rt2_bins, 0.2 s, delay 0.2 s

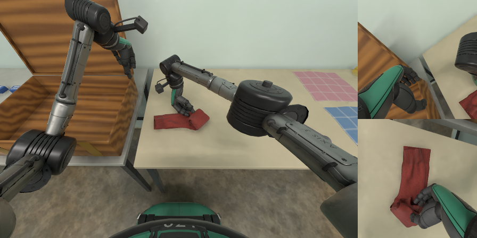R 531 -48 826, -36 -72 -59, 27 52 -81, 25, tips 15 27 124, 21 67 125, 4 67 125, -13 67 122, -27 69 110. L 585 182 1006, 0 0 -100, -100 -6 0, 51, tips 15 -14 124, 21 -79 125, 4 -80 125, -12 -80 121, -27 -82 109. Base. Head 0 45. Camera 135 0 1286, 61 0 -79, 0 -100 0

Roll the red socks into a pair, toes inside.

0 131 135 129 140 122 128 175 128 126 128 128 130 128 128 130 128 128 130 128 128 130 128 128 128 128 128 128 128 121 128 128 128 128 128 128 128 128 128 128 128 128 128 128 128 128 128 128 128 128
